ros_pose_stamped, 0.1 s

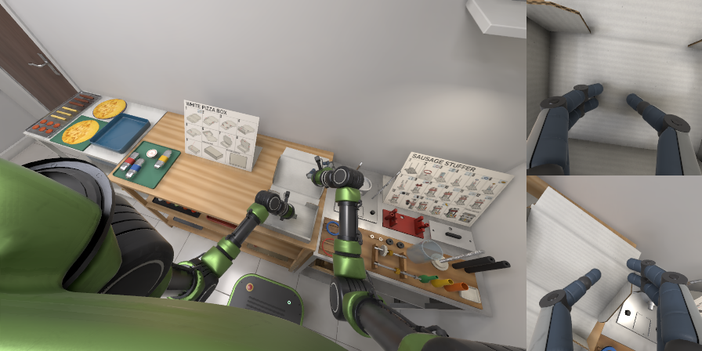R 653 -58 1029, 78 9 -62, 43 -79 44, 36, tips 0 -27 145, 12 26 147, -12 26 147. L 465 46 860, 28 4 -96, 0 -100 -5, 35, tips 0 26 144, 12 -24 145, -12 -29 145. Base. Camera 97 22 1737, 52 17 -84, 32 -95 0
right_pose: {position: {x: 0.6526, y: -0.0584, z: 1.0292}, orientation: {x: 0.845, y: 0.307, z: 0.426, w: 0.104}}
right_gripper: {position: 0.0361}
right_thumb: {thumb_x: 0.0000, thumb_y: -0.0274, thumb_z: 0.1453}
right_index: {index_x: 0.0115, index_y: 0.0257, index_z: 0.1470}
right_middle: {middle_x: -0.0115, middle_y: 0.0261, middle_z: 0.1469}
left_pose: {position: {x: 0.4655, y: 0.0457, z: 0.8601}, orientation: {x: -0.990, y: 0.003, z: -0.140, w: 0.023}}
left_gripper: {position: 0.0352}
left_thumb: {thumb_x: 0.0000, thumb_y: 0.0259, thumb_z: 0.1438}
left_index: {index_x: 0.0115, index_y: -0.0236, index_z: 0.1454}
left_middle: {middle_x: -0.0115, middle_y: -0.0293, middle_z: 0.1446}
base: {forward: 0.0000, left: 0.0000, turn_left: 0.000}

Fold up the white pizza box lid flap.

right_pose: {position: {x: 0.6685, y: -0.0457, z: 1.0378}, orientation: {x: 0.803, y: 0.390, z: 0.433, w: 0.126}}
right_gripper: {position: 0.0387}
right_thumb: {thumb_x: 0.0000, thumb_y: -0.0289, thumb_z: 0.1453}
right_index: {index_x: 0.0115, index_y: 0.0266, index_z: 0.1470}
right_middle: {middle_x: -0.0115, middle_y: 0.0269, middle_z: 0.1468}
left_pose: {position: {x: 0.4636, y: 0.0480, z: 0.8493}, orientation: {x: -0.990, y: 0.003, z: -0.137, w: 0.024}}
left_gripper: {position: 0.0198}
left_thumb: {thumb_x: 0.0000, thumb_y: 0.0222, thumb_z: 0.1435}
left_index: {index_x: 0.0115, index_y: -0.0237, index_z: 0.1453}
left_middle: {middle_x: -0.0115, middle_y: -0.0258, middle_z: 0.1457}
base: {forward: 0.0000, left: -0.0001, turn_left: 0.000}
